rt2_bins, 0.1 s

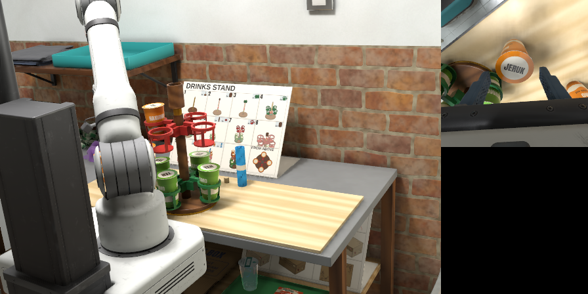R 449 370 129, 13 -6 -99, 41 91 0, 75. Camera -749 -794 714, 78 54 -32, 54 -84 -8

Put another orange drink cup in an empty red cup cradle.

0 128 128 124 128 128 129 81
